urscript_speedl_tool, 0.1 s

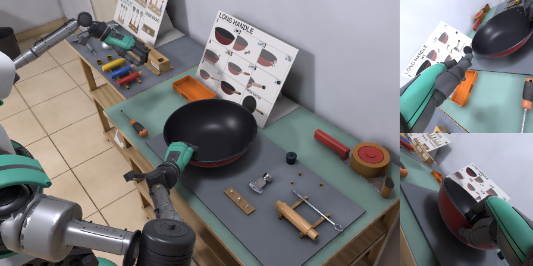R -118 869 820, 25 83 50, 18 -55 82, 2, tips 16 40 124, 20 59 125, 1 54 124, -12 52 119, -27 62 108. L -301 743 1167, 15 99 -1, -98 15 14, 0, tips 65 -95 80, 23 -80 105, 5 -84 111, -13 -79 106, -32 -68 91. Base. Camera 952, -5 68 73, 100 8 0

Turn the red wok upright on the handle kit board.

speedl(in_tool([0.003, 0.026, -0.133, 0.00, 0.00, 0.00]), a=5) # right
rq_move(198) # right
set_thumb([-0.010, -0.086, -0.009]) # right
set_index([0.008, 0.056, 0.000]) # right
set_middle([0.006, 0.050, 0.000]) # right
set_ring([-0.010, 0.069, 0.009]) # right
set_little([0.000, 0.060, 0.010]) # right
speedl(in_tool([0.000, 0.000, 0.000, 0.00, 0.00, 0.00]), a=5) # left
rq_move(255) # left
set_thumb([0.000, 0.000, 0.000]) # left
set_index([0.000, 0.000, 0.000]) # left
set_middle([0.000, 0.000, 0.000]) # left
set_ring([0.000, 0.000, 0.000]) # left
set_little([0.000, 0.000, 0.000]) # left
set_base([0.000, 0.000, 0.00])
